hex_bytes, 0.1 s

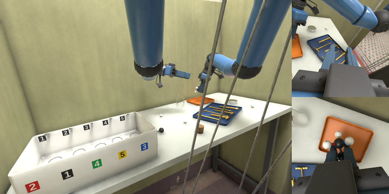R 365 232 935, -25 95 20, 59 -2 81, 19. L 219 101 758, 94 29 -19, -13 -21 -97, 27. Base. Camera 322, -2 26 97, 100 8 0

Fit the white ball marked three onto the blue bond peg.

7F2826845800800800FFF7F98057F9800800800B77800800800
